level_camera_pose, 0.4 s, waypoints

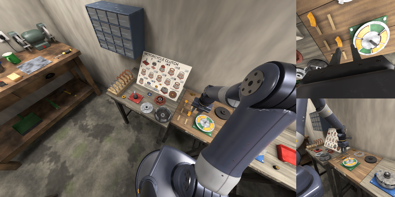R 343 636 334, 0 100 0, 85 0 -53, 33. Base. Camera 715, 0 81 58, 100 0 0
R586659333500600500585500447033 B500500500

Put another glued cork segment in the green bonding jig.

R582667338500600500584500446033
